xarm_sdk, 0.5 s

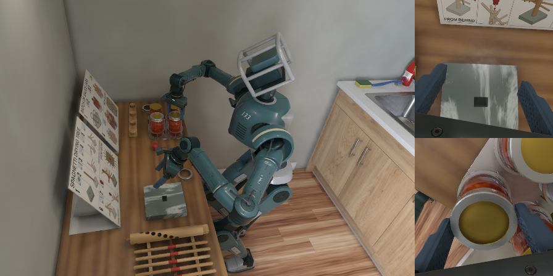R 384 -282 132, 0 0 -100, 77 -63 0, 72. L 499 223 186, 55 -7 -83, -11 -99 1, 85. Base. Camera 535 1086 1082, -19 -76 -62, -98 16 10
right.set_servo_cartesian([384.3, -281.6, 131.8, 180.0, -0.1, 50.7])
right.set_gripper_position(554)
left.set_servo_cartesian([498.7, 223.5, 185.8, 179.5, -33.6, -6.3])
left.set_gripper_position(653)
base.move(0.0, 0.0, 0.0)

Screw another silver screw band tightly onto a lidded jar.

right.set_servo_cartesian([384.1, -282.6, 127.1, 179.8, 0.0, -12.2])
right.set_gripper_position(466)
left.set_servo_cartesian([499.1, 223.1, 185.6, 179.6, -33.5, -6.3])
base.move(-0.1, 0.0, 0.0)
